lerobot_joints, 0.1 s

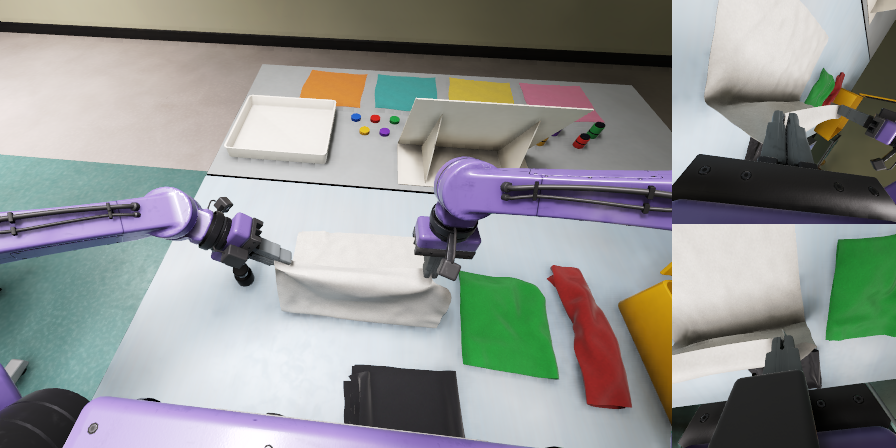R joints 122 42 54 121 -47 -83 90, 400 -147 172, -9 -1 -100, 1 -100 1, 3. L joints 129 71 31 128 -33 -39 -141, 395 139 168, 6 -75 -66, 20 -64 74, 6. Torso joints 717. Base. Head 6 54. Camera 122 7 683, 58 6 -81, 10 -100 0
{"right_j1.pos": 121.8, "right_j2.pos": 42.4, "right_j3.pos": 54.1, "right_j4.pos": 120.6, "right_j5.pos": -47.1, "right_j6.pos": -83.2, "right_j7.pos": 90.0, "right_grip.pos": 3, "left_j1.pos": 129.1, "left_j2.pos": 71.3, "left_j3.pos": 31.3, "left_j4.pos": 128.0, "left_j5.pos": -33.1, "left_j6.pos": -38.8, "left_j7.pos": -140.6, "left_grip.pos": 6, "t1.pos": 717.5, "forward.pos": 0.0, "left.pos": 0.0, "turn_left.pos": 0.0, "pan.pos": 5.7, "tilt.pos": 54.4}

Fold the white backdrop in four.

{"right_j1.pos": 119.1, "right_j2.pos": 40.9, "right_j3.pos": 54.3, "right_j4.pos": 116.9, "right_j5.pos": -53.4, "right_j6.pos": -80.2, "right_j7.pos": 88.7, "right_grip.pos": 4, "left_j1.pos": 123.8, "left_j2.pos": 66.6, "left_j3.pos": 34.9, "left_j4.pos": 122.9, "left_j5.pos": -31.4, "left_j6.pos": -34.1, "left_j7.pos": -143.8, "left_grip.pos": 0, "t1.pos": 717.7, "forward.pos": 0.0, "left.pos": 0.0, "turn_left.pos": 0.0, "pan.pos": 5.7, "tilt.pos": 54.5}
